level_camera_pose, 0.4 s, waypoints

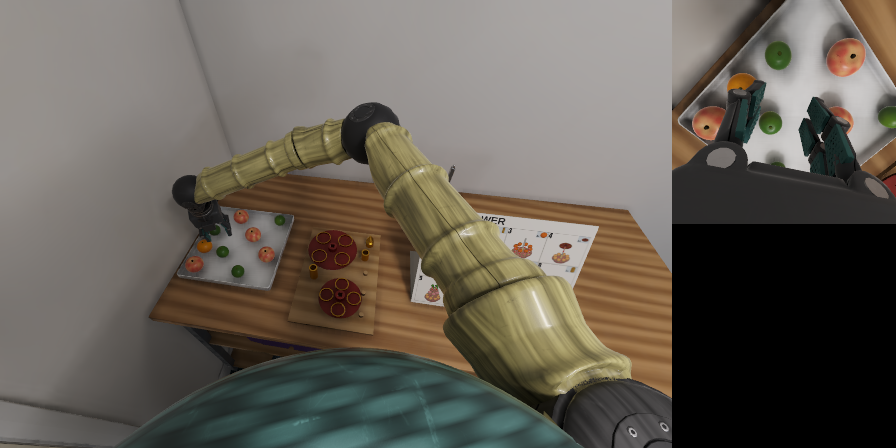R -390 725 587, -8 97 24, 93 -1 36, 54. Base. Head -13 50. Camera 817, 0 76 65, 100 0 0
R402681397492597524593499536054 B500500500 E500500

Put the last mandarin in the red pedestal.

R388682392491597524593500536057 E504499
